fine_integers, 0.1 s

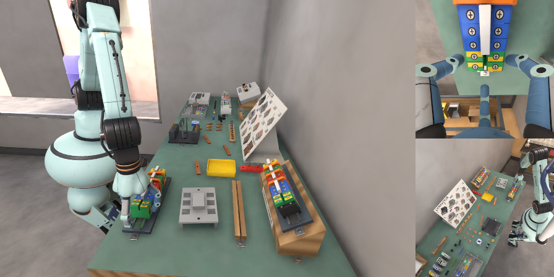R 209 -406 876, 0 -2 -100, 77 -63 1, 73, tips 0 -46 147, 40 24 147, -35 20 147. Base. Camera 369 -856 1328, 8 90 -44, 100 -8 1
20861,-40605,87609,28243,13378,-91,7274,0,-4621,14686,3953,2403,14691,-3518,2036,14650,0,0,0

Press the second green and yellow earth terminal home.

20862,-40612,87623,28243,13374,-91,7547,0,-4604,14683,3977,2280,14687,-3846,2238,14651,-11,5,-2
